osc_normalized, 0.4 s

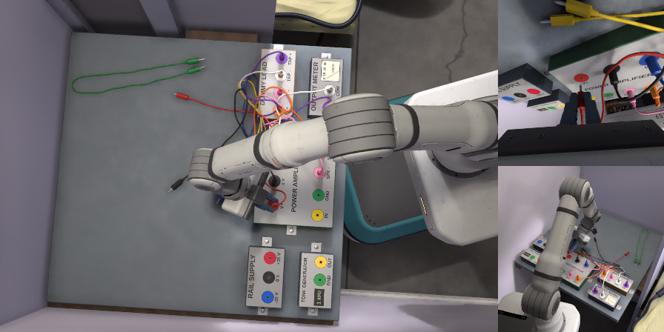R 501 17 87, -47 41 -78, -64 -77 -2, 11. Base. Camera 551 51 1427, -2 -9 -100, -96 27 -1

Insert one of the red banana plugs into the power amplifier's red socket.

[0.014, -0.019, -0.076, -0.031, -0.005, 0.000, 1.00, 0.000, 0.000, 0.000]
